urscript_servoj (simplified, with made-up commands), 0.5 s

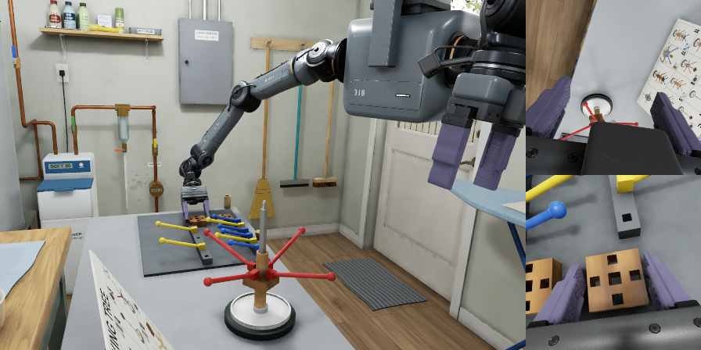R joints 34 69 -103 47 7 64 -140, 315 -570 37, 27 68 -68, 93 -37 0, 67. L joints 135 55 -137 94 -72 24 -155, 522 413 434, 12 -10 -99, 98 -15 14, 94. Torso joints 780. Base. Camera 1037 610 550, -64 -73 -24, -76 65 4
right: servoj([0.5881, 1.1968, -1.7948, 0.8280, 0.1191, 1.1196, -2.4422])
right: rq_move(73)
left: servoj([2.3605, 0.9664, -2.3838, 1.6330, -1.2537, 0.4252, -2.7054])
left: rq_move(0)
set_torso([0.780])
set_base([0.000, 0.000, 0.0000])

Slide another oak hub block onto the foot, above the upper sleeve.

right: servoj([0.6523, 1.2506, -1.8429, 0.9064, 0.0964, 1.0983, -2.4519])
right: rq_move(121)
left: servoj([2.3596, 0.9664, -2.3833, 1.6338, -1.2527, 0.4250, -2.7041])
set_base([0.000, 0.000, -0.0001])
